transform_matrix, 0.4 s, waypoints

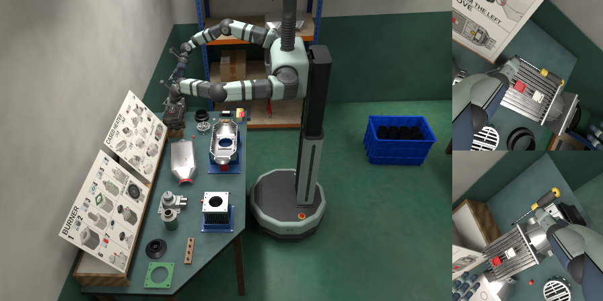R 665 -166 1074, 9 96 -27, 39 -28 -88, 25, tips 47 87 63, 22 121 81, 4 129 86, -15 122 81. L 660 -31 1060, 7 -96 -26, -42 -27 87, 25, tips 47 -87 63, 22 -121 81, 3 -128 86, -15 -122 82. Base. Camera 228 1483 2060, 8 -73 -68, -100 -4 -7
right matrix: 0.918 0.388 0.088 0.665 0.027 -0.281 0.959 -0.166 0.397 -0.878 -0.268 1.074; gripper: 0.025; thumb: 0.047 0.087 0.063; index: 0.022 0.121 0.081; middle: 0.004 0.129 0.086; ring: -0.015 0.122 0.081
left matrix: 0.905 -0.421 0.071 0.660 -0.049 -0.266 -0.963 -0.031 0.424 0.867 -0.261 1.060; gripper: 0.025; thumb: 0.047 -0.087 0.063; index: 0.022 -0.121 0.081; middle: 0.003 -0.128 0.086; ring: -0.015 -0.122 0.082
base: 0.000 0.000 0.000

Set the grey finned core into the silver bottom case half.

right matrix: 0.922 0.369 0.119 0.670 -0.015 -0.272 0.962 -0.164 0.387 -0.889 -0.246 1.071; thumb: 0.047 0.087 0.062; index: 0.022 0.121 0.080; ring: -0.014 0.121 0.082
left matrix: 0.910 -0.406 0.082 0.661 -0.025 -0.252 -0.967 -0.031 0.414 0.878 -0.240 1.057; thumb: 0.047 -0.088 0.063; index: 0.022 -0.122 0.080; ring: -0.015 -0.121 0.082
